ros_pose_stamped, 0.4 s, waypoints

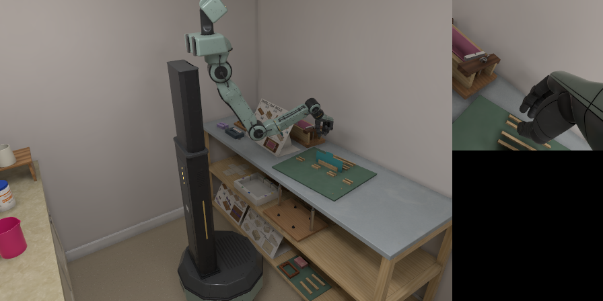R 702 -94 188, 5 4 -100, 98 18 6, 17, tips 19 38 149, 31 74 150, 8 74 150, -13 48 80. Base. Camera -575 -1562 1080, 35 81 -47, 91 -42 -5
pose: {position: {x: 0.7017, y: -0.0944, z: 0.1881}, orientation: {x: 0.641, y: 0.767, z: 0.032, w: 0.009}}
gripper: {position: 0.0168}
thumb: {thumb_x: 0.0194, thumb_y: 0.0380, thumb_z: 0.1489}
index: {index_x: 0.0305, index_y: 0.0737, index_z: 0.1501}
middle: {middle_x: 0.0083, middle_y: 0.0740, middle_z: 0.1498}
ring: {ring_x: -0.0130, ring_y: 0.0483, ring_z: 0.0797}
base: {forward: 0.0000, left: 0.0000, turn_left: 0.000}

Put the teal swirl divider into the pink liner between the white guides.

pose: {position: {x: 0.6791, y: -0.1943, z: 0.1639}, orientation: {x: 0.627, y: 0.778, z: 0.029, w: 0.019}}
gripper: {position: 0.0169}
thumb: {thumb_x: 0.0194, thumb_y: 0.0379, thumb_z: 0.1490}
index: {index_x: 0.0305, index_y: 0.0742, index_z: 0.1505}
middle: {middle_x: 0.0083, middle_y: 0.0731, middle_z: 0.1492}
ring: {ring_x: -0.0135, ring_y: 0.0488, ring_z: 0.0797}
base: {forward: 0.0001, left: 0.0000, turn_left: -0.001}
